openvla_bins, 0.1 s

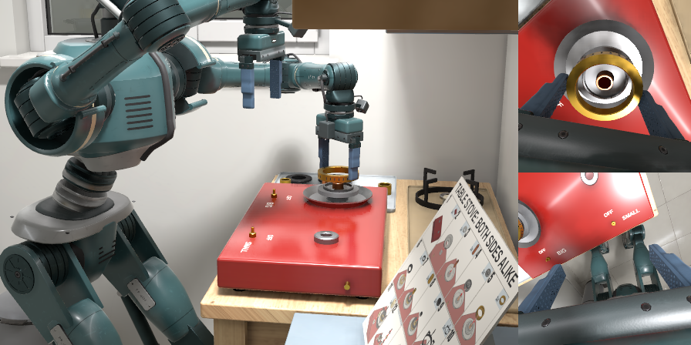R 6 -144 1505, 1 97 26, -43 24 -87, 110. L 177 -7 1772, 1 96 26, 55 22 -81, 91. Base. Camera 602, -1 -97 -26

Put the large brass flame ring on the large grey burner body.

128 128 128 128 128 128 255 128 133 129 128 128 128 189 128 128 128
